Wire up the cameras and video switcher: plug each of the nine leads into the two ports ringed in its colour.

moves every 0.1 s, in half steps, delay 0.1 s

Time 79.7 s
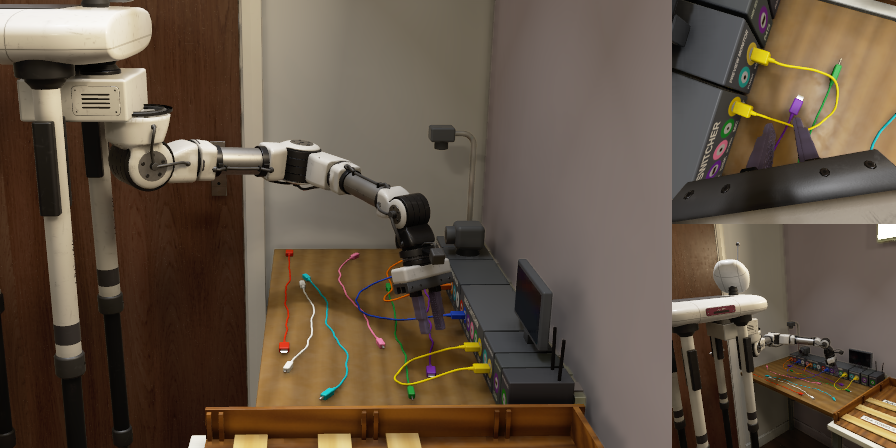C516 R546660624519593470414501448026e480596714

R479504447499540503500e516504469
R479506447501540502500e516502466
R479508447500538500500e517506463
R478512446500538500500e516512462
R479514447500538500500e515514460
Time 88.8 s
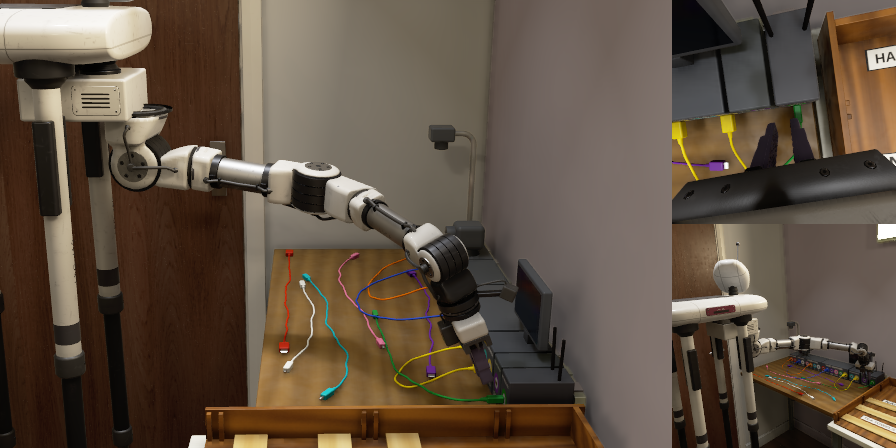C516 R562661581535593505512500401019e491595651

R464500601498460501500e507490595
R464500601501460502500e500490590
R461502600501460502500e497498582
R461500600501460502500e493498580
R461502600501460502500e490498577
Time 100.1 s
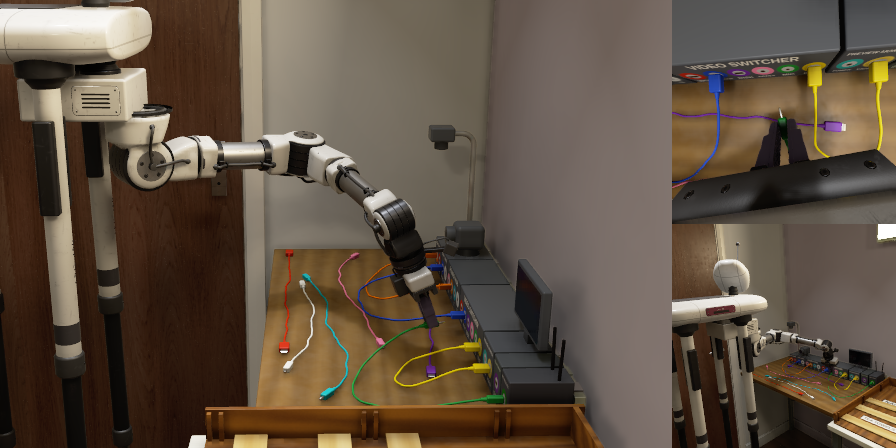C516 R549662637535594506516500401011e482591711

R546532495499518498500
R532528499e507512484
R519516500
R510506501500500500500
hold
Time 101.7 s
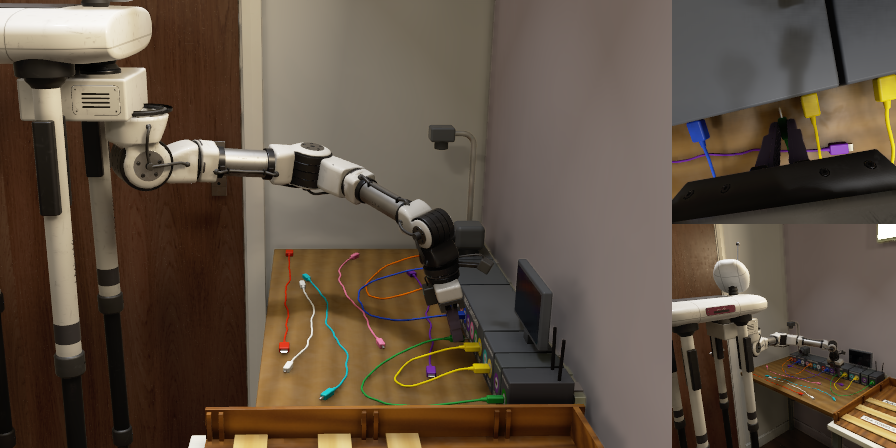C516 R560669636525597500501500400011e486596703

R510500501
R513500501
R514500500
R513500499
R514500500
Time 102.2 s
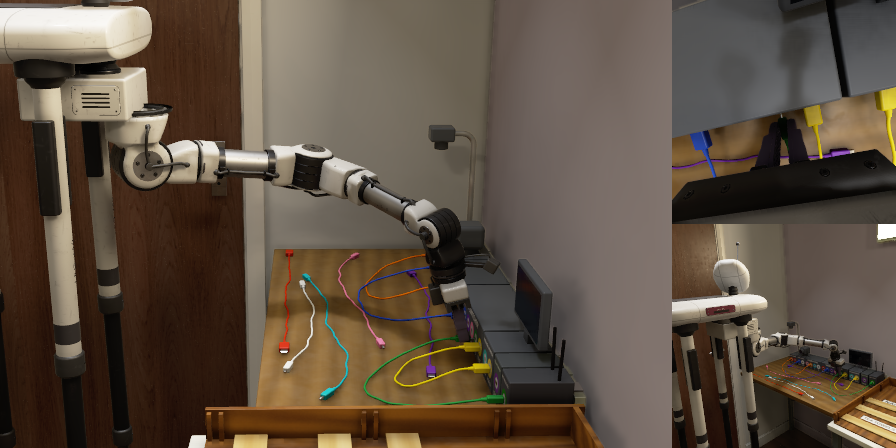C516 R563669636524597500501500400011e486596701

R519500500501500497500
R519502500
R517502501500500496500
hold
hold
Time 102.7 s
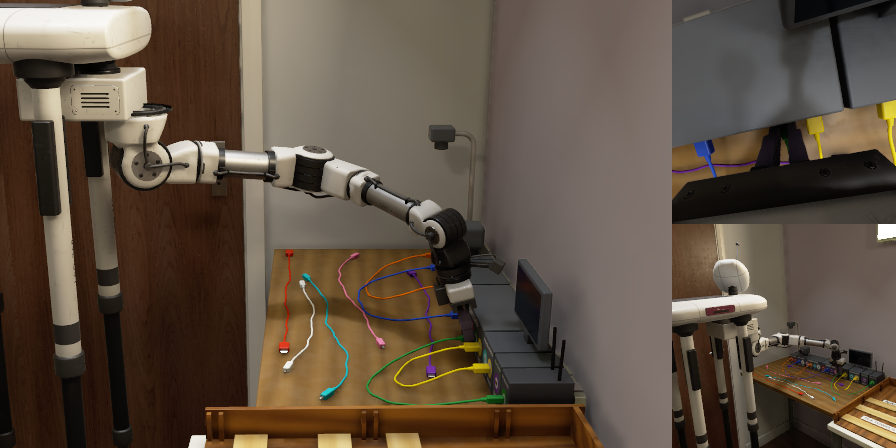C516 R566669636525597501501500400011e487597698

R517502501500500496500e501494497
R520502502500500493500
R513502501500500496500
R500500500500500500510
R498498501500500500508
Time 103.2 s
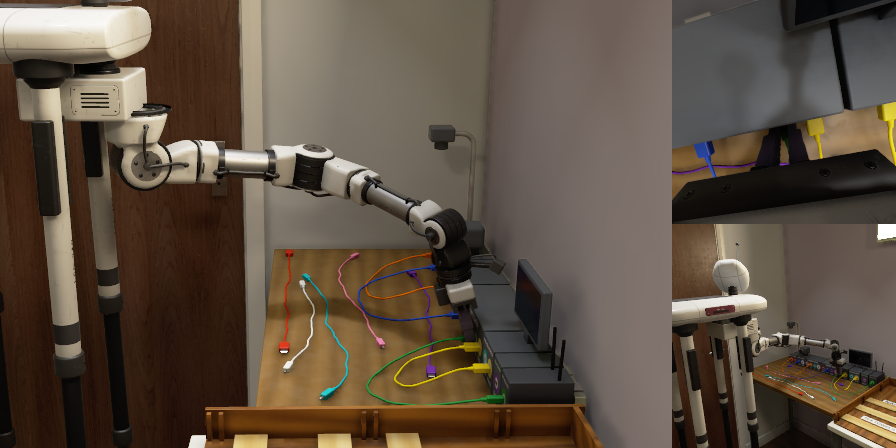C516 R566669636525597501502500400011e487596698

R498498501500500500500
hold
hold
R500502500
R499498498
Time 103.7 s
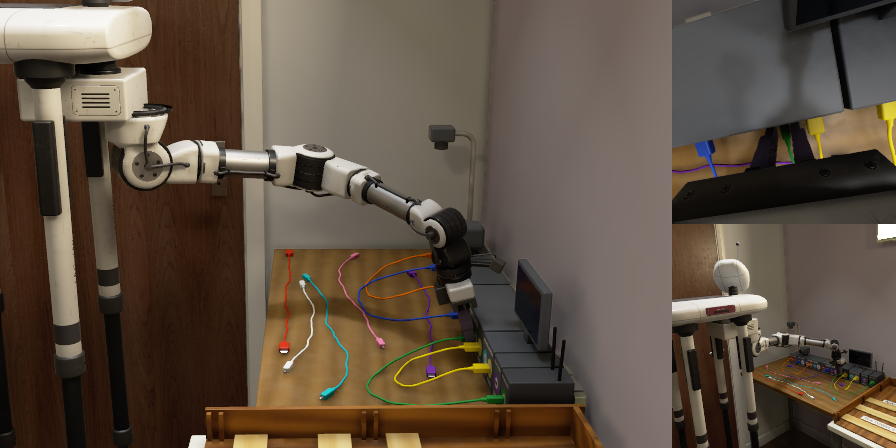C516 R566668636525597501502500400019e487596698

R494484499
R492470498500502500500
R487462494500514500500
R482464490499526498510
R483474487499532498500e492482521
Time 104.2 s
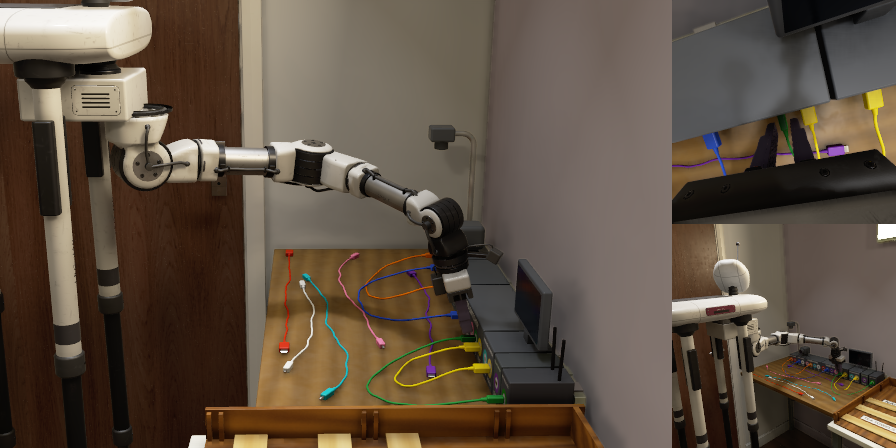C516 R564662635525597499495500400019e487594700

R485488483501536497500
R487498482501538497500
R488502484499538498500
R486502485499536498500
R485502483499536498500
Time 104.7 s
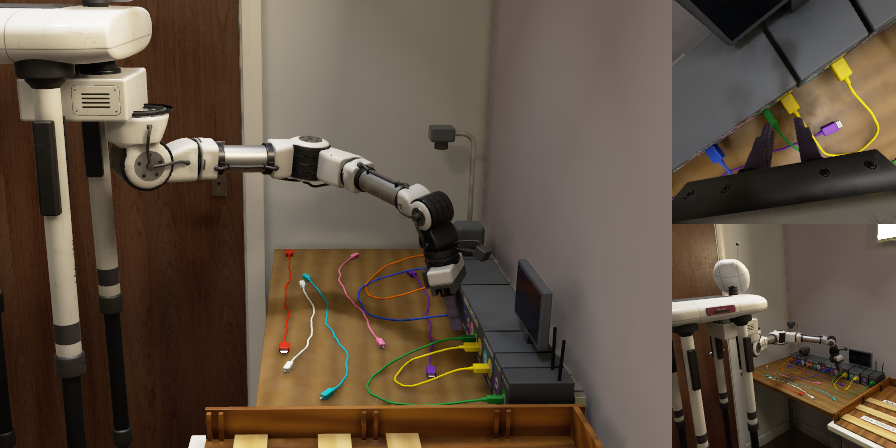C516 R560660631526596490462500407029e485592705

R485504483499538498500e495502510
R487506482499538498500
R488506484499536498500
R485506483497536499500
R485506483496538498500
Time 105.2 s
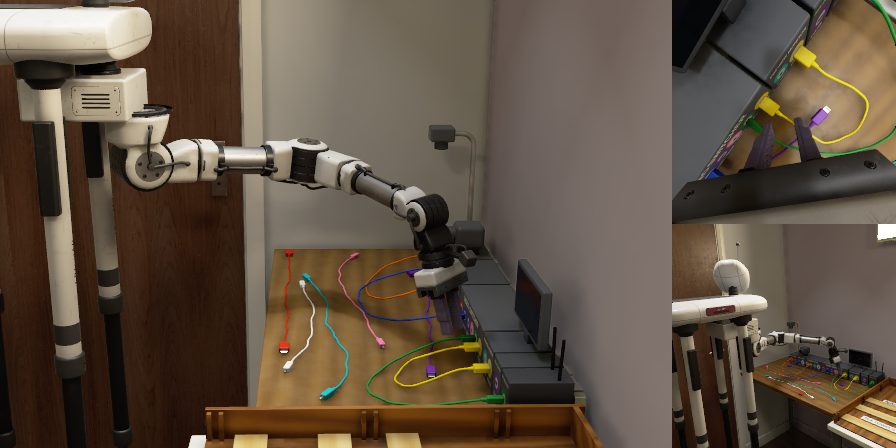C516 R556661627522596481434500425029e484594707

R485506483498538497500e498506504
R485506483499538498500
R485506483499536498500
R484510486497536499500
R484508486497538499500
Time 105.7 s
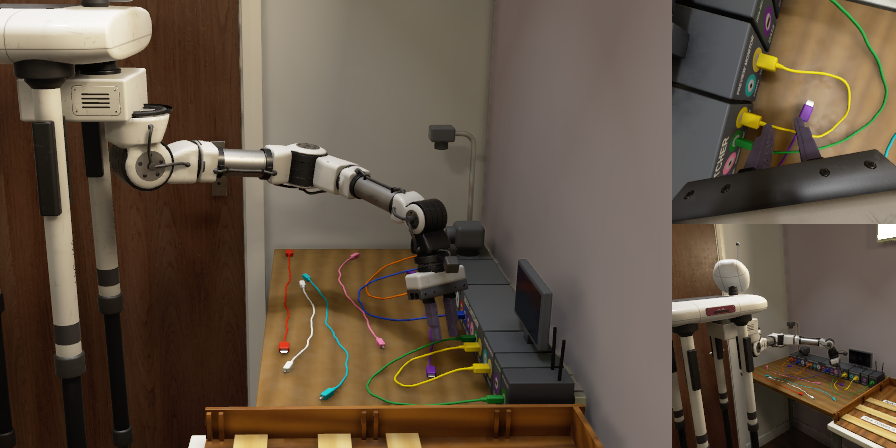C516 R552663623516595472412501452029e483597708

R484508486497538499500
R483510485497536499500e501508494
R485510483497536499500
R485508483497536499500
R484508486498534501500
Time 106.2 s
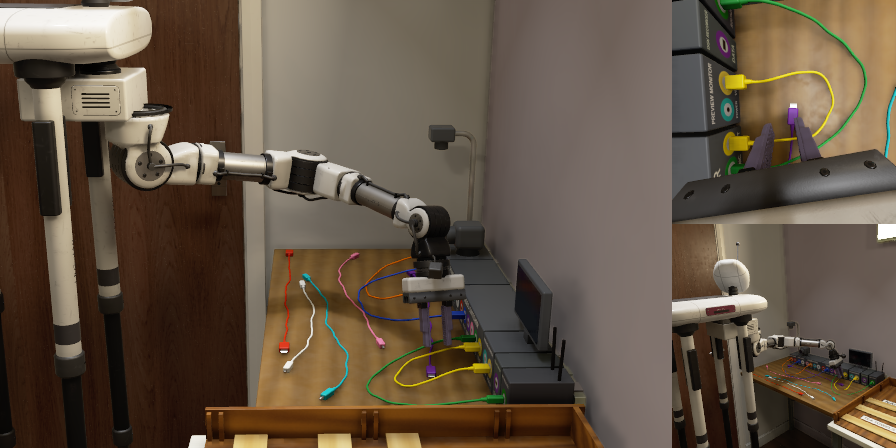C516 R547665619506594466401500484029e483600706

R487508491500528500500
R494504494500516500500
R498502497
hold
hold
hold
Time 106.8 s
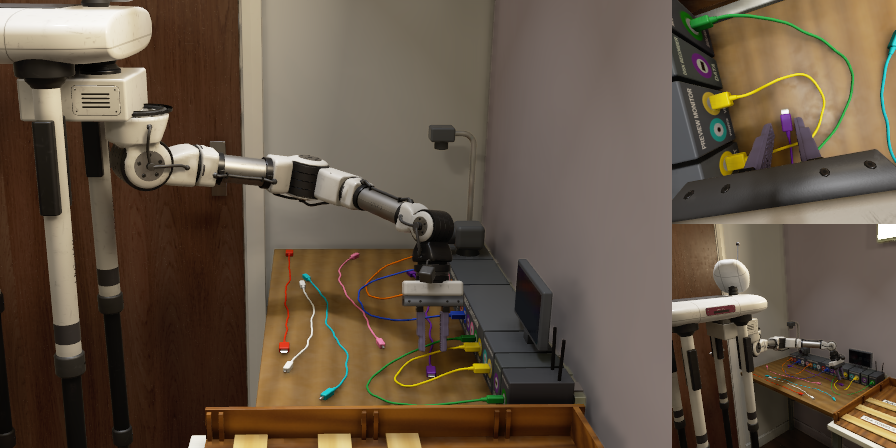C516 R545666617500594465400500501029e484603704

R499514498500506500500
R498528497500510500500
R498544497500510500500e499518491
R499548498500508500500e497518492
R500540500
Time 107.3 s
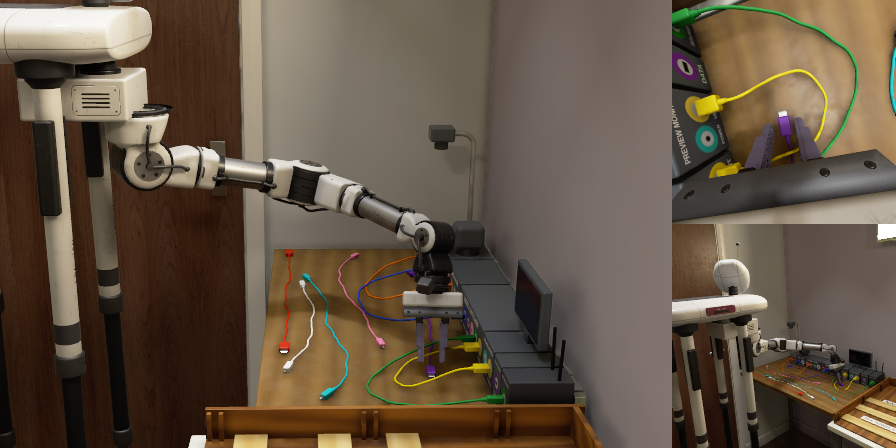C516 R545673616497594465400500507029e484605702

R500528500
R500516500
hold
hold
R500506500500500500471
hold
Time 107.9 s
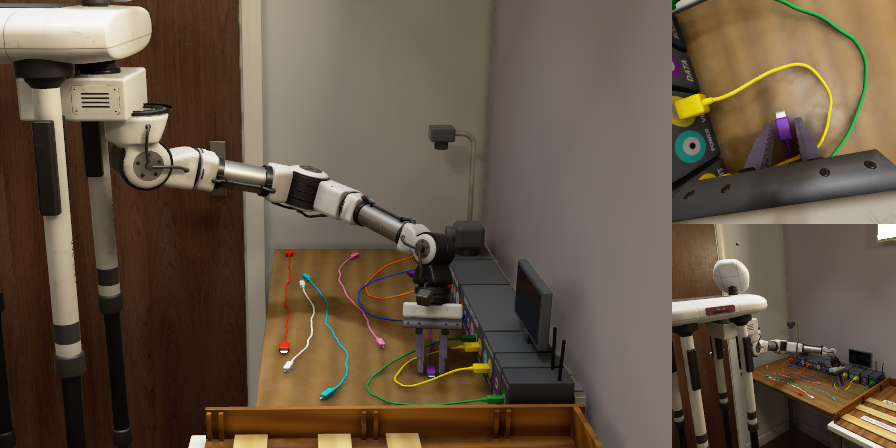C516 R545677616497594465400500508029e484608701

hold
hold
hold
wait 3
R500490493
R500472481500498500500
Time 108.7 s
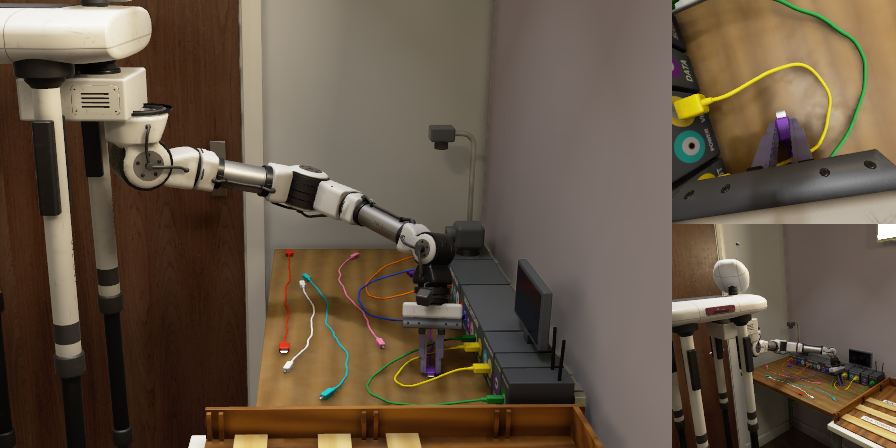C516 R545677616497594465400500508017e484608701

R497454469500488500500
R493450459500476500500e508468495
R492460458499466498500e510470494
R494474461500464500500e506478494
R493484467498462501500e506488491
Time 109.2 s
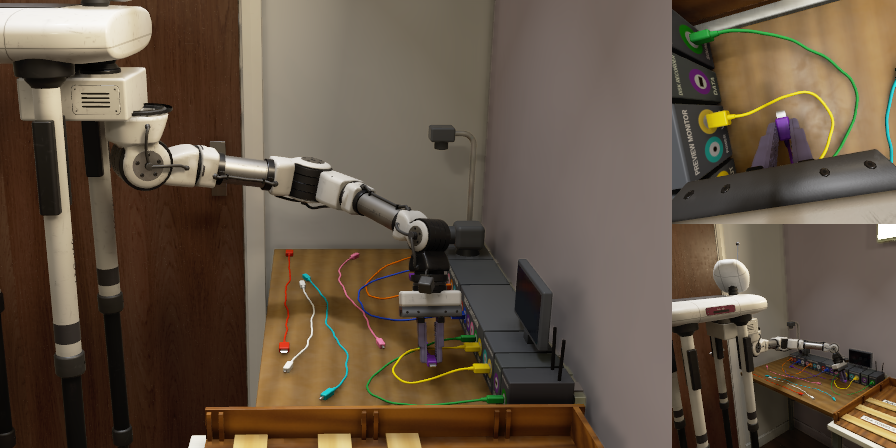C516 R544668608503594465400500493017e486603700

R494488468500462500500e505486492
R495490470500462500500e505488490
R496490472500462500500e506488487
R497490473500460500500e509486480
R500492474500460500500e507488481
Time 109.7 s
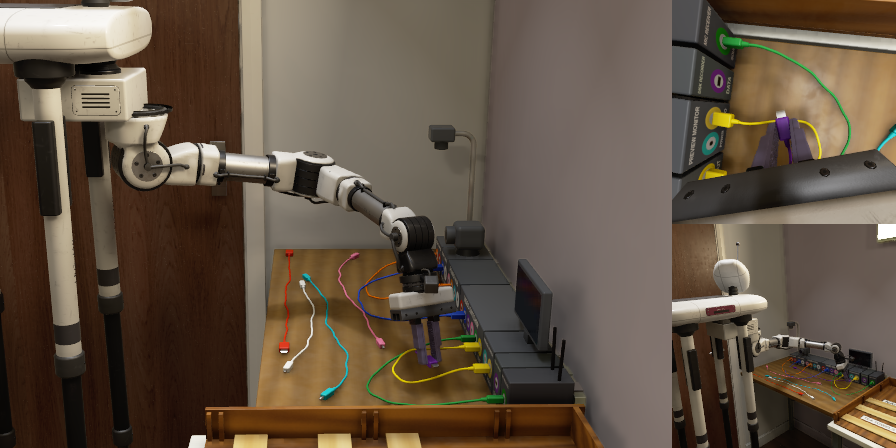C516 R542664600514594468409500459017e487599697

R501492476500462500500e508490479
R502494477500462500500e508490476
R505494478500462500500e510488470
R506494480500462500500
R509494480500460500500
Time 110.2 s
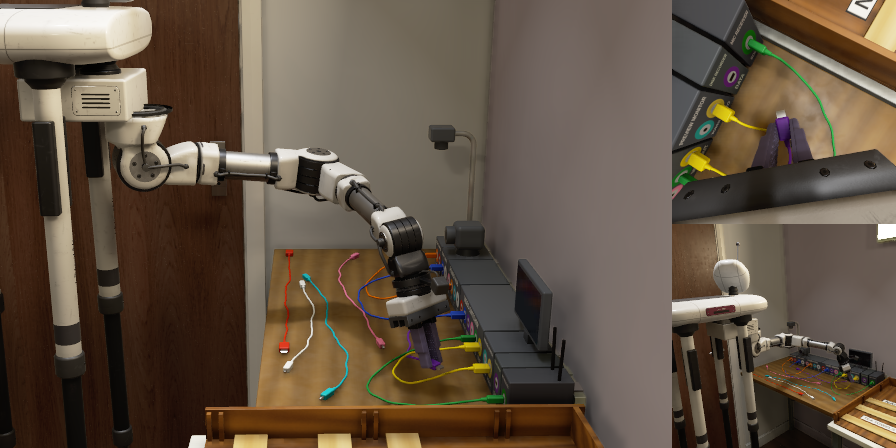C516 R542663594525594475429500430017e490596690

R511496484499460498500
R515496486499462498500
R517498489500462500500
R520500490500462500500e505496464
R522502493500462500500e506494461
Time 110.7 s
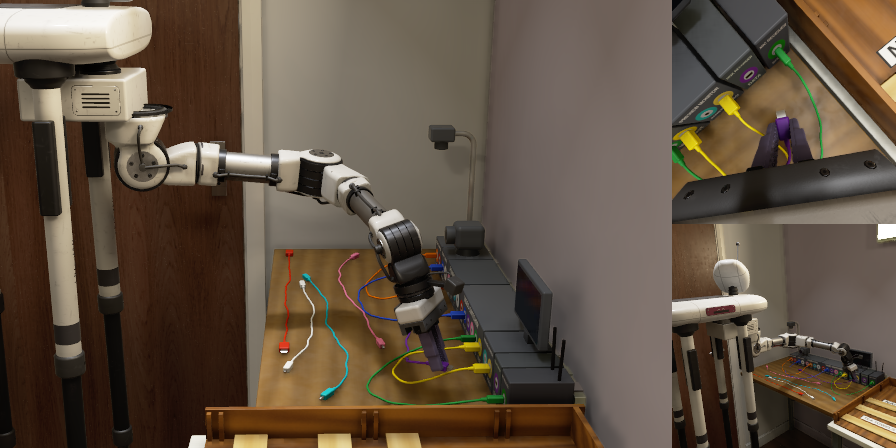C516 R546661590532593485458500409017e491596682

R528502496500462500500e505496459
R533506500500462500500
R540516501500464500500
R546526502500468500500
R543530501499478498500
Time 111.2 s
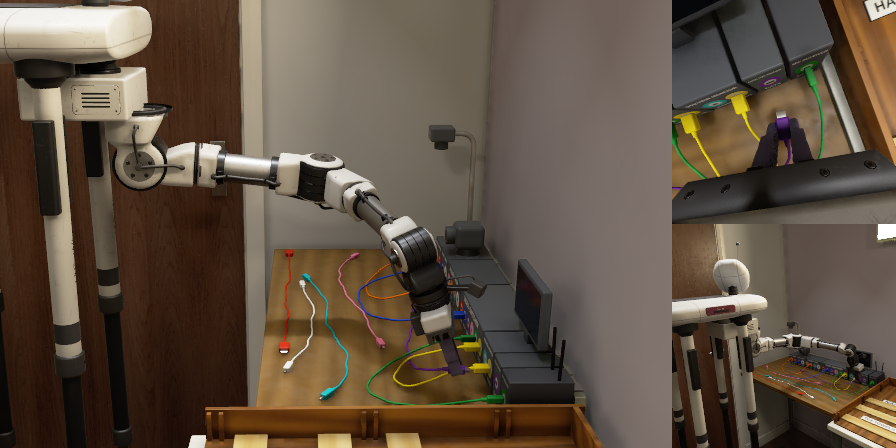C516 R554663589535594497492500400017e492596671

R533528500499490498500
R520518502
R509508499
hold
hold
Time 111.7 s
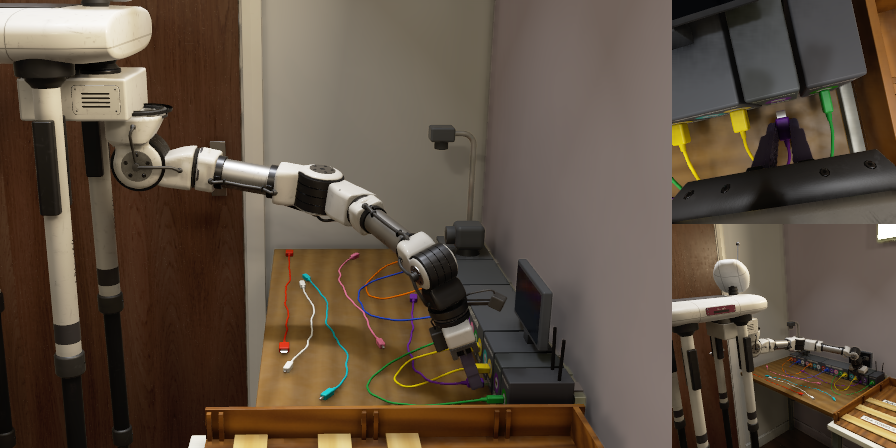C516 R561669589535594500502500400017e492600664

hold
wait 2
R507500500501498502500
R513500501499498503500
R514500500
R513500501
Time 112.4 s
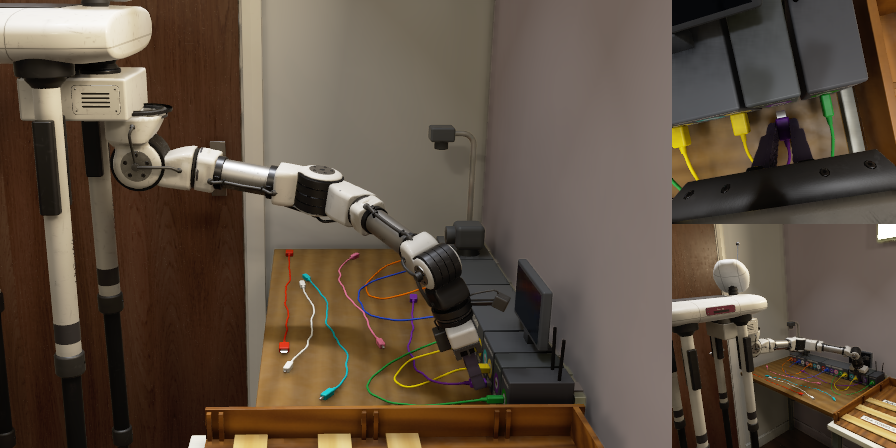C516 R563669589534594501502500400017e492600662

R512500500
R512500500
R513500501
R514500500
R520500502500500496500
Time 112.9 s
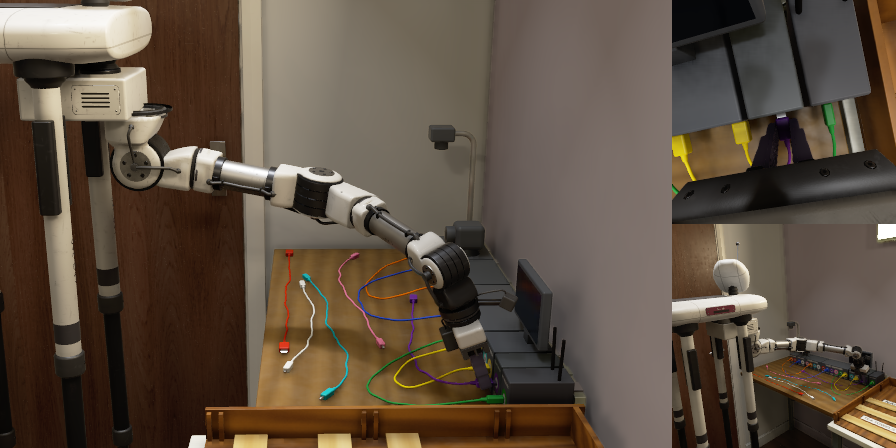C516 R565669589534594500502500400017e491600660

R524502501500500493500
hold
R515502502
Re502492499
hold
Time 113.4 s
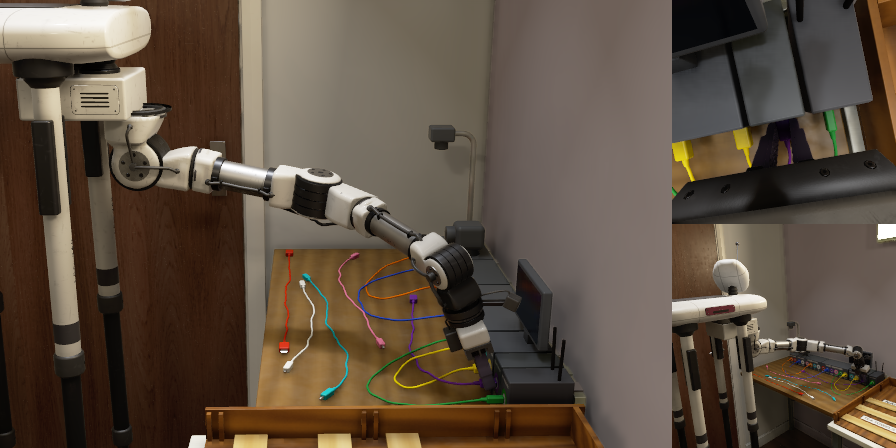C516 R567669589534594501502500400017e491601658

hold
R508500502
R503500501500500500510
R500500500500500500509
hold
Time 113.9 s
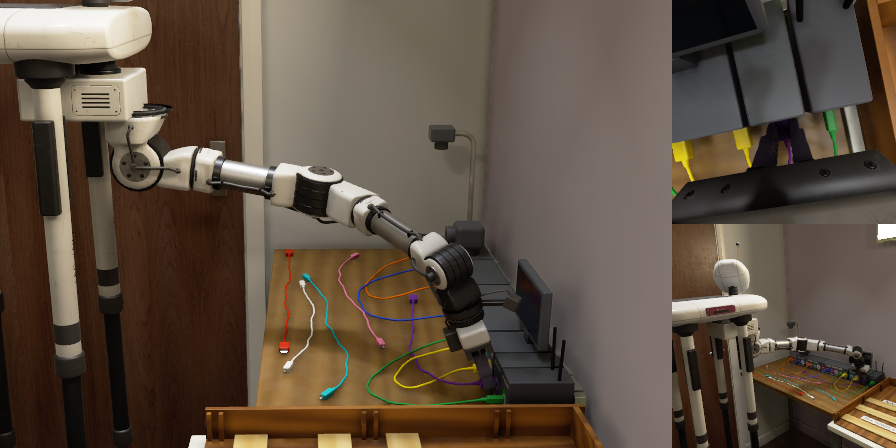C516 R567669589534594501502500400017e491599659

hold
hold
hold
R500496500
R496482500
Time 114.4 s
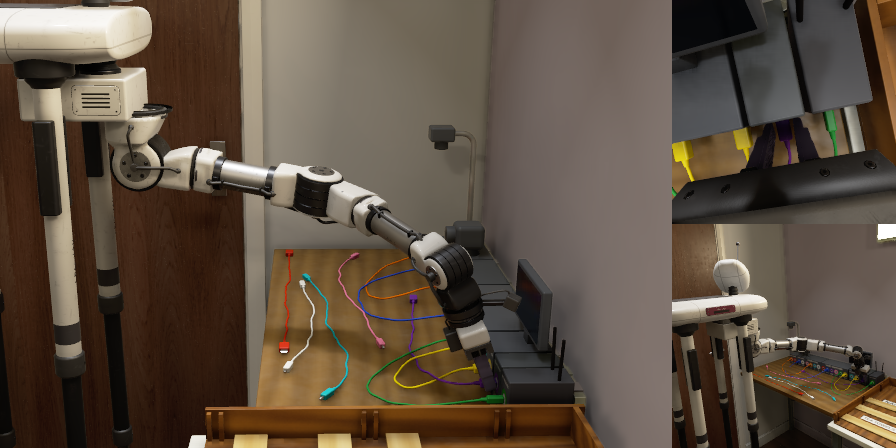C516 R567669589534594501502500400026e491599659

R490468506500498500500
R481460531500490500500
R477460562499478498503
R478472589499468498500e501482584
R477490606502464499500e497484585
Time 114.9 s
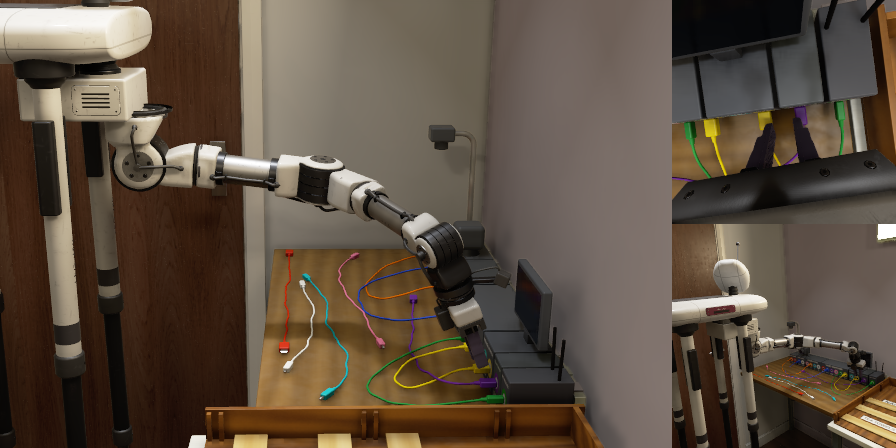C516 R563661598535593504513499401026e492596668

R479500613502462499500e490492586
R478500615501460497500e486496587
R478500615502460499500e481498583
R478500615502462499500e480496577
R479500613502462499500e476494574
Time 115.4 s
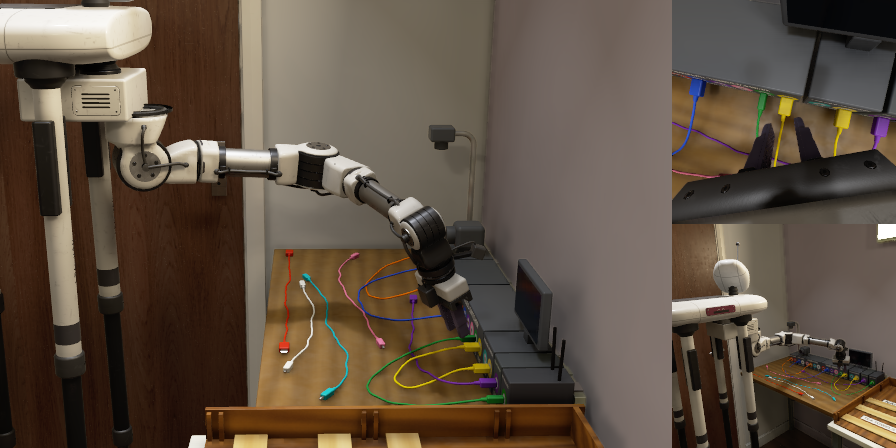C516 R558660627533593517546500411029e490593691

R477500614502460499500e472498572
R477500614502460499500e470500569
R477500614502460499500e469496564
R476502612504462500500e467498561
R476502612504462500500e467498556
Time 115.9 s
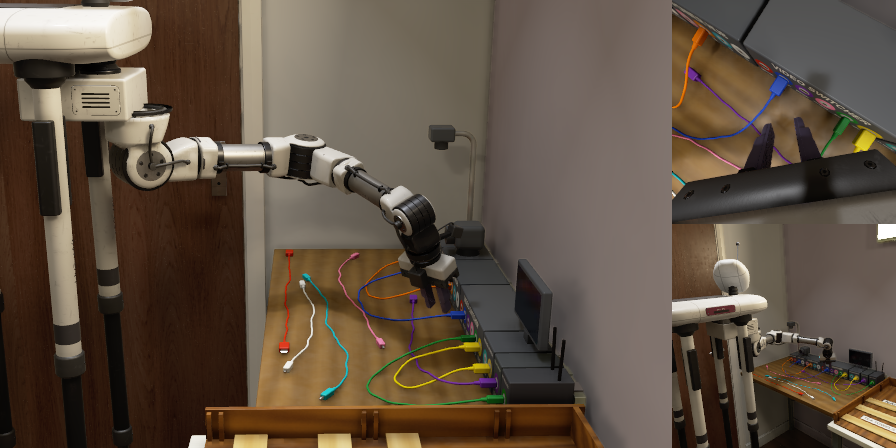C516 R552660658527592529575499434029e482593710

R476504612502462499500e464500556
R476506612502460499500e464506551
R476510612503460501500e465504546
R476514612504462500500
R477516606504464500500
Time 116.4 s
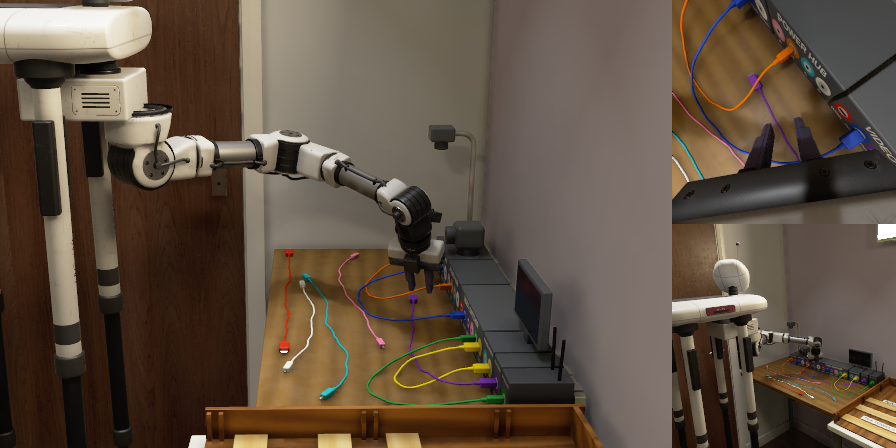C516 R547661685516591538592500461029e473593725

R477518595503466501500e470512531
R484514572502474499500e475502525
R490510549502484499500
R496506524500492500500
hold
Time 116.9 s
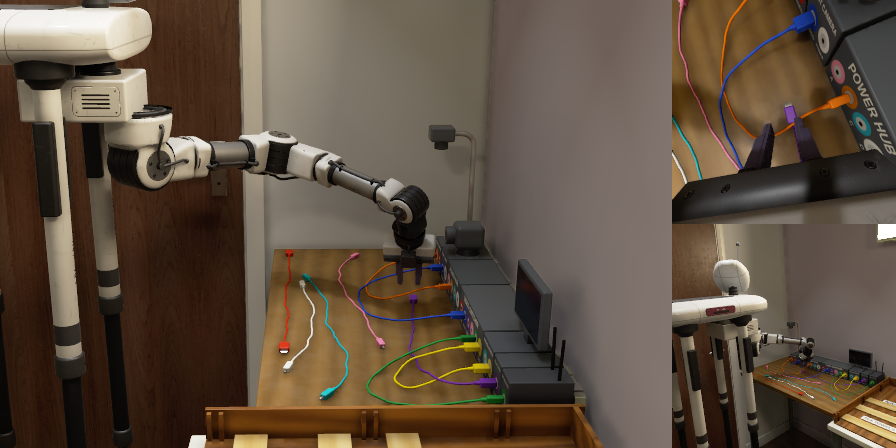C516 R543665707506590543599500487029e466595733

hold
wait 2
R504508488500498500500
R509516473500496500500
R514528465500494500500
R512536466500494500500
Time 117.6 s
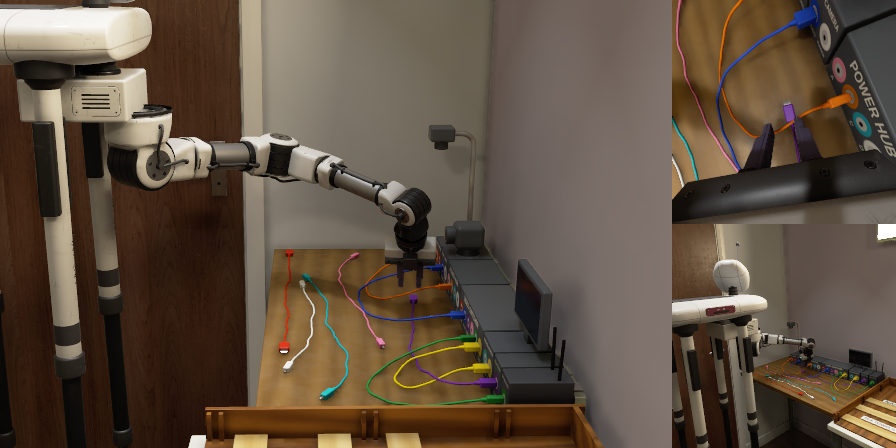C516 R543667705505590543599500489029e467597731

R507540481
R504536500502498499500
R502524515e501508497
R503514527500500500500e494498506
R502506537
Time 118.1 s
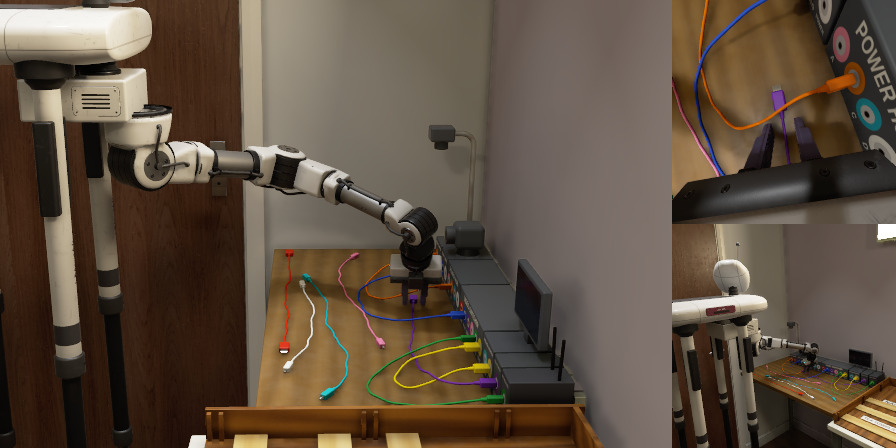C516 R545676702503590544600500492029e470602726

R502504537
R502502529
R500504523
R500506514
R500508507
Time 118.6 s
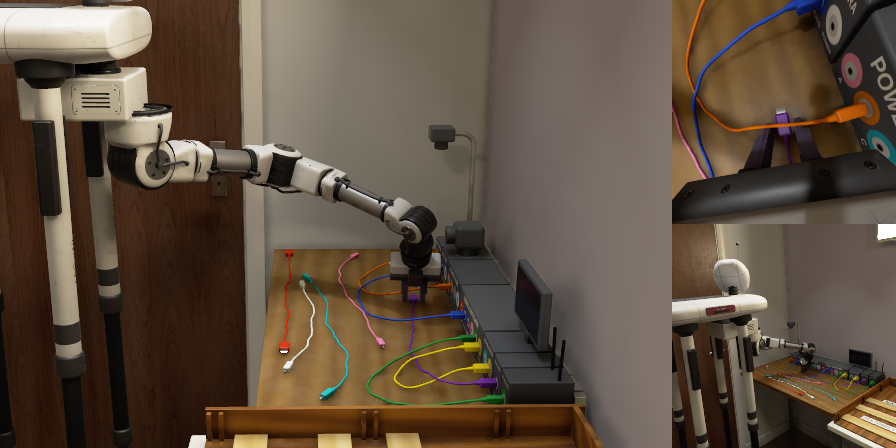C516 R546677710503590543600500492029e468602729

hold
R501504502500500500490
R501504502500500500490
R501504502500500500490
R501504502500500500490
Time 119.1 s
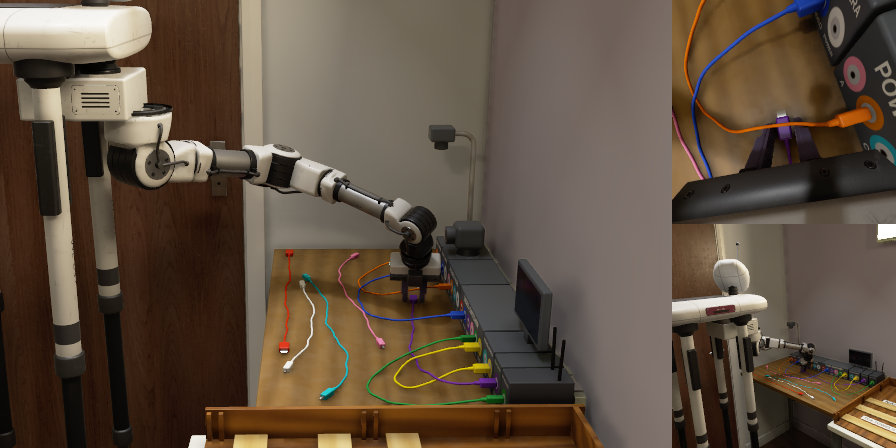C516 R546677711503590543600500492021e467602729

R500504500500500500490
R500504500500500500490
R500504500500500500490
hold
R500504500500500500491
R500504500500500500491
R500504500500500500491
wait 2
R500496488
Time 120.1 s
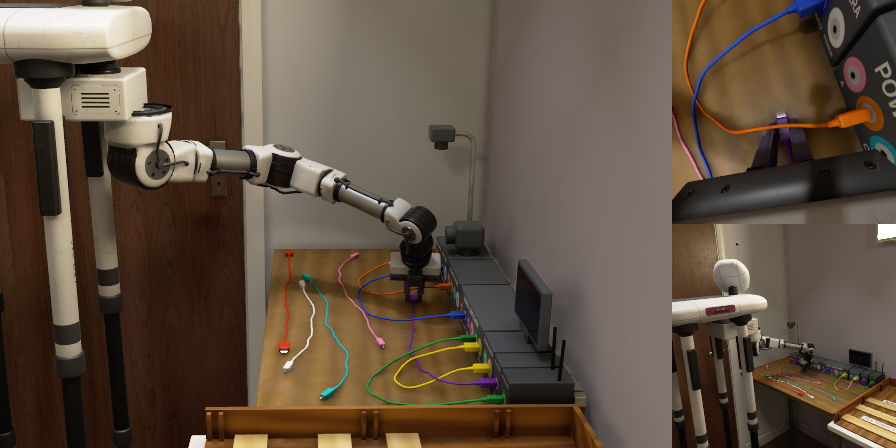C516 R546677711503590544600500492017e468602729

R497488473
R497486450e517492485
R496488434500502500500e523494476
R495486435500514500500e515490486
R494478449500526500500
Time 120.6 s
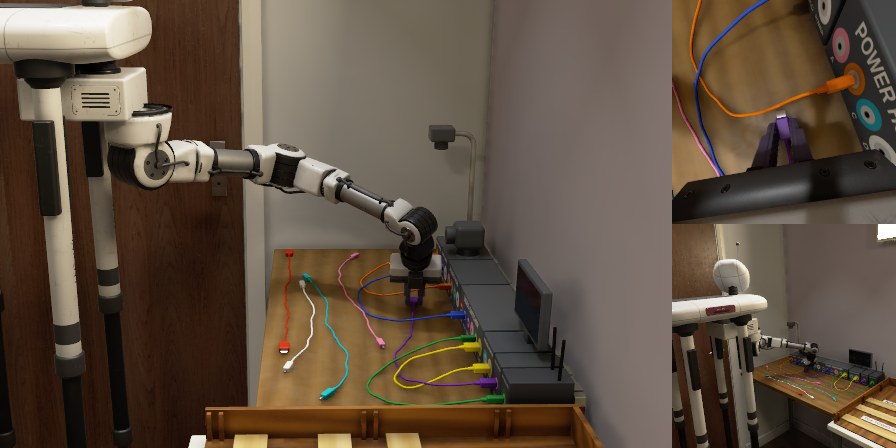C516 R545675699504590543600500490017e470601726

R493472467500534500500
R494470475500536500500
R494474480500538500500
R497478480500538500500e487476517
R500480481500538500500e491476513
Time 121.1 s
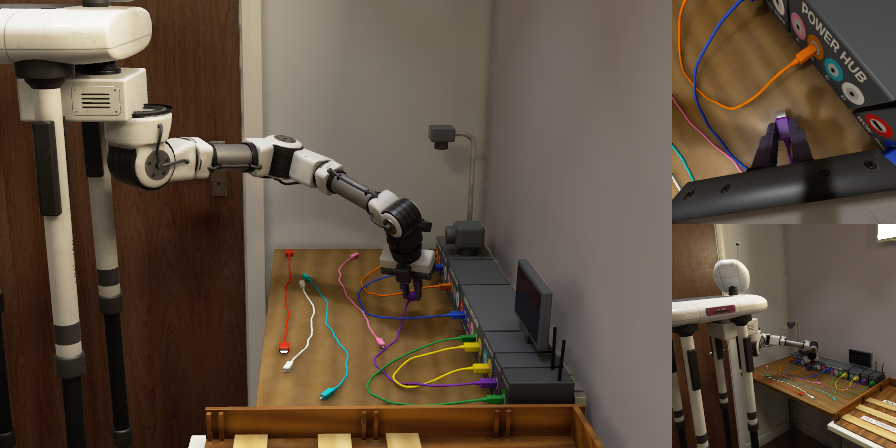C516 R543668691518590540591500459017e469597729

R502482480500538500500e488480515
R501484478500538500500e490484511
R502486480500538500500e490486511
R503488479500538500500e490484511
R505492478498538501500
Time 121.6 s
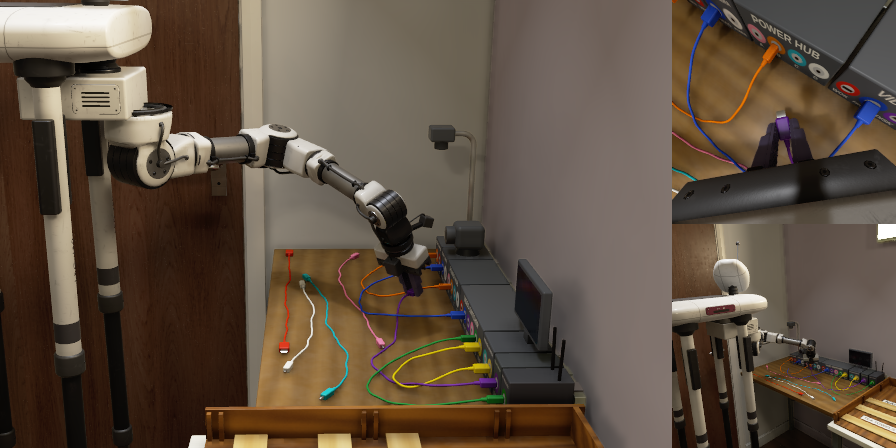C516 R544663686531590532572500430017e466591733

R506492475498538501500
R506492472500538500500
R509492469500538500500
R512494466500538500500e502488499
R514496458500538500500
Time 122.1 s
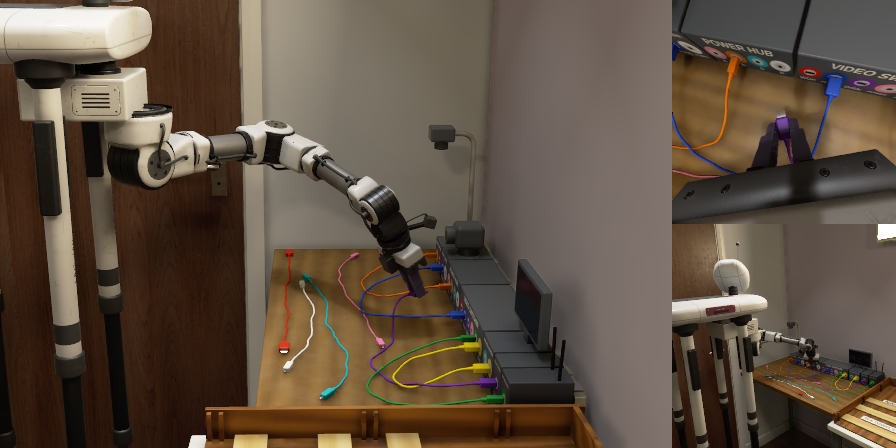C516 R545661679539590519543500410017e464589735

R516498450500538500500
R525502435500538500500
R534506422500536500500e536506463
R540518425500530500500e541512456
R546528441499524498500e538520455
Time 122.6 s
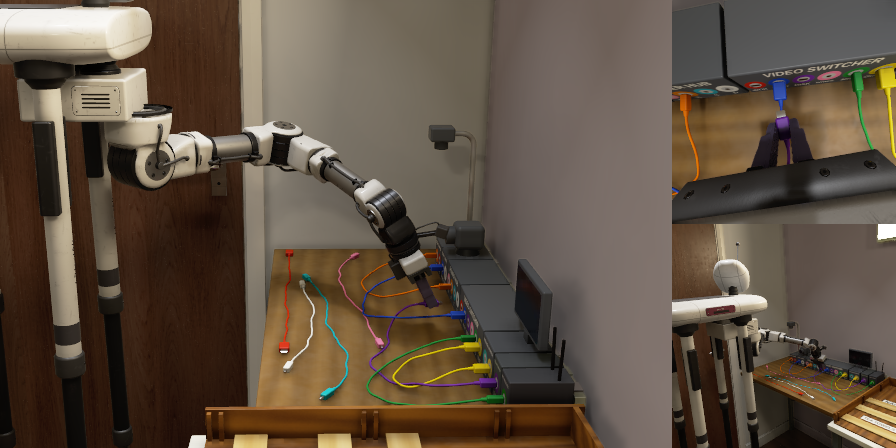C516 R552662662544590505511500401017e469589730

R540534466499514498500e525524468
R529530486e515520479
R518518498500502500500e509512487
R512506500
hold
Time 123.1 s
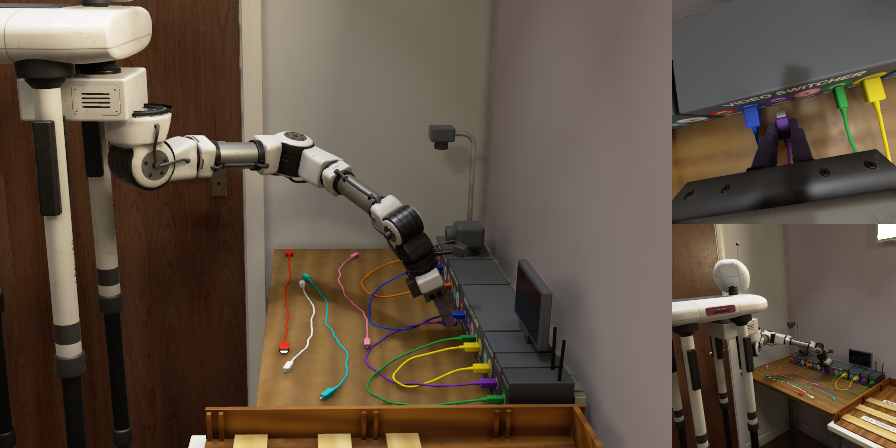C516 R560669656544590501501500400017e475594722

hold
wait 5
R506500501498498501500
R513500501
R515502502
R513502501
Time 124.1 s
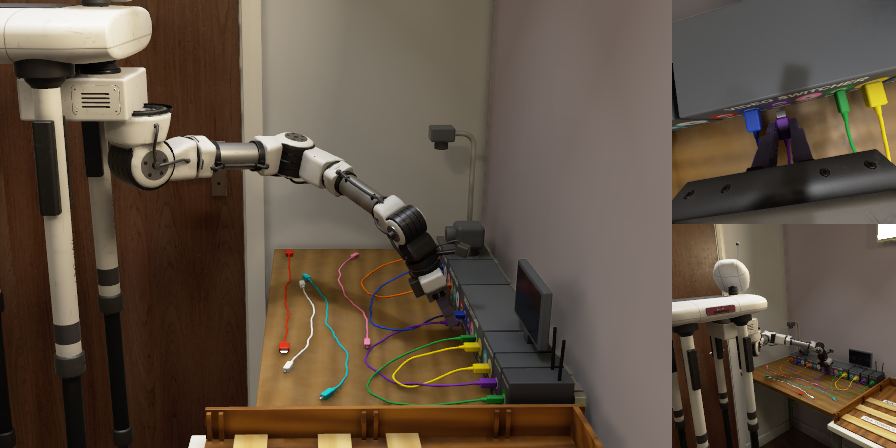C516 R561669656544590500502499400017e476594721

R512500500
R513498501
R513500501
R513500501499500498500
R520502502500500496500
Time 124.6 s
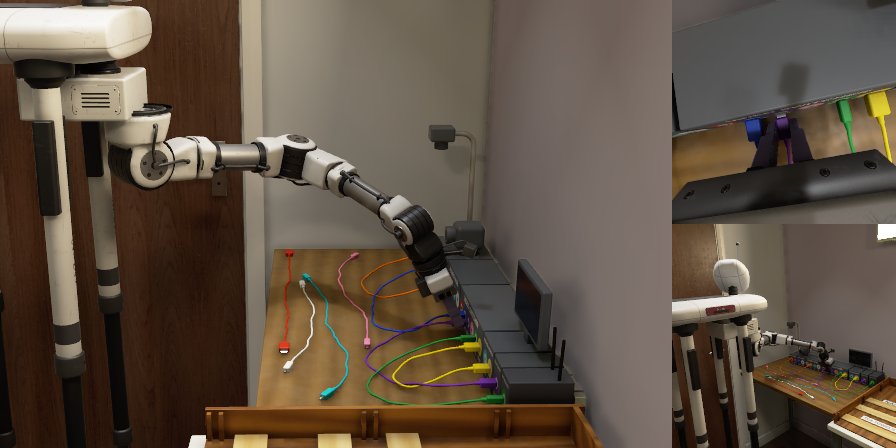C516 R564669656543590500502499400017e477595719

R524502501500500493500
R520502502
hold
hold
R508500502501500497500
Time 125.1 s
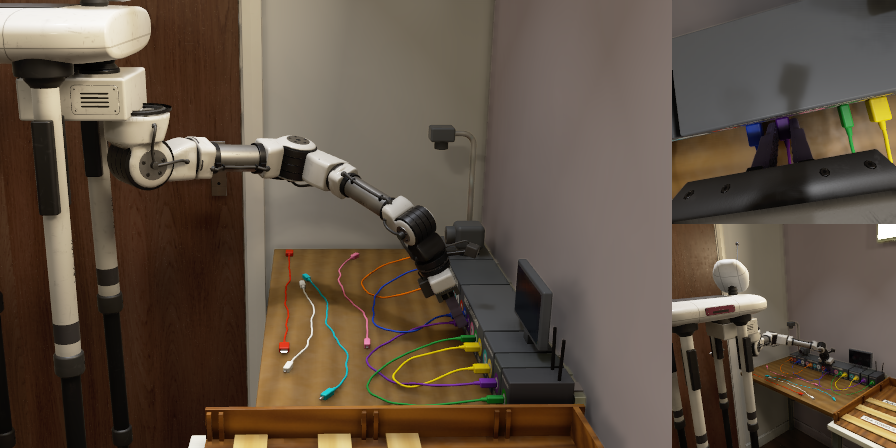C516 R565669656544590500502499400017e477596718

R503500501500500500510e502492499
R500500500500500500509
hold
hold
hold
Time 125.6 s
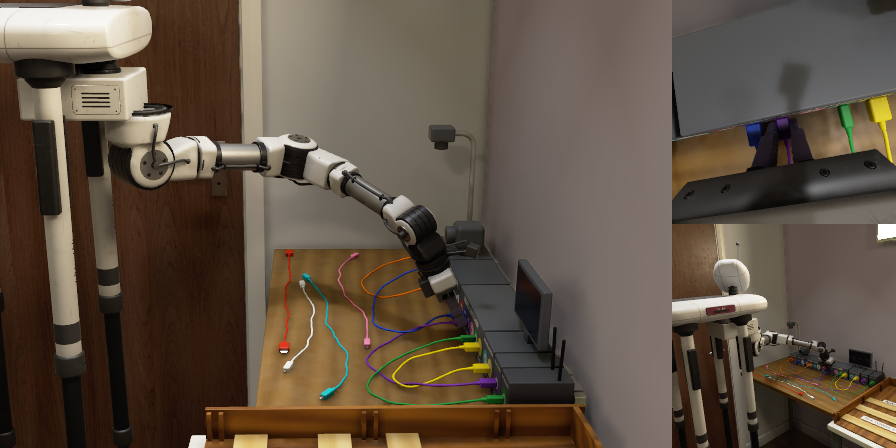C516 R565669656543590500502499400022e477594718

hold
R498498501
R493484500
R487468499500502500500
R475460497500512500500
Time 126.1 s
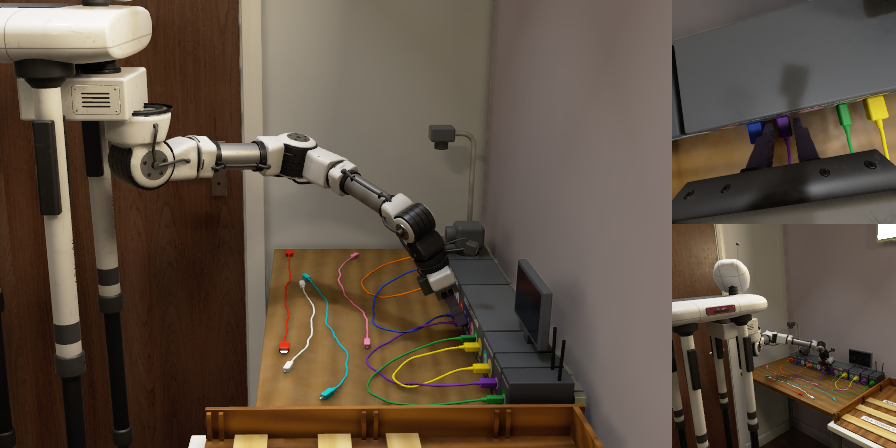C516 R565667656544590500502499400026e477594719

R464460495501522502497
R462474493499532503500e477480531
R464490492499536503500e478488528
R464498492501538502500e476492529
R462500493501538502500e477498527
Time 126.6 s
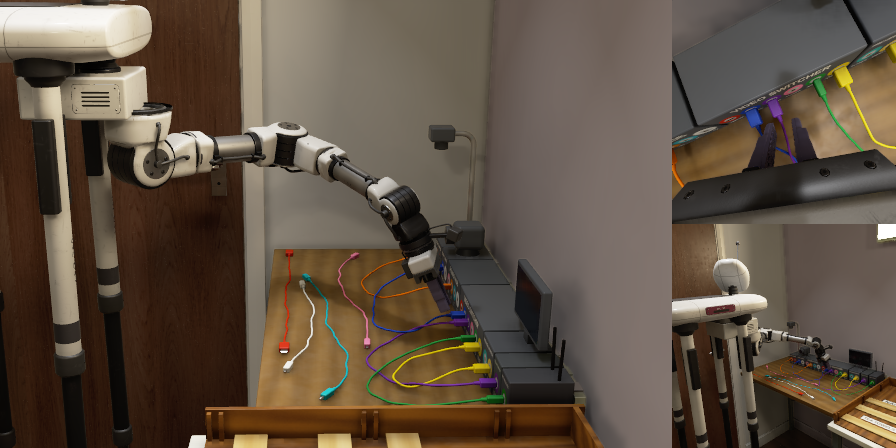C516 R556660655542590490477499403023e472589726

R462498493500538504500e479498523
R464498492500538504500e483498518
R461504491501538502500e483498518
R462502493501538502500
R462500493501538502500
